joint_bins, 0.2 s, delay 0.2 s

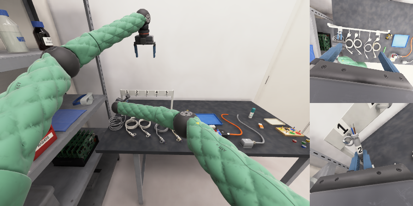R joints 82 -16 -97 49 8 -58 -61, 1025 401 162, 96 12 -25, 0 -90 -43, 12. L joints 109 24 -82 55 89 -103 31, 1010 213 535, 20 0 -98, 0 -100 0, 110. Torso joints 631. Camera 158 19 619, 88 13 -46, 15 -99 0

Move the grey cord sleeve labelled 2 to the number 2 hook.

130 130 135 133 148 122 112 0 128 128 128 128 128 128 128 255 128
